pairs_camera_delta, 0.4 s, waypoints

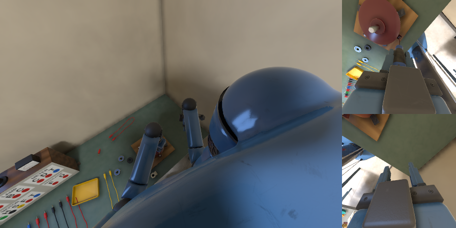R 96 78 855, 0 56 83, 4 -83 56, 52. L -78 198 757, 0 56 83, 89 37 -25, 30. Base. Camera 951, 0 -56 -83

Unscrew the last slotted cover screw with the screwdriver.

R: position x=+0 y=+0 z=+0 | L: position x=+2 y=+1 z=+1 rotation rx=+0.0 ry=-31.4 rz=-45.8 grip=-10 | base forward=+0 left=+0 turn_left=+0.0
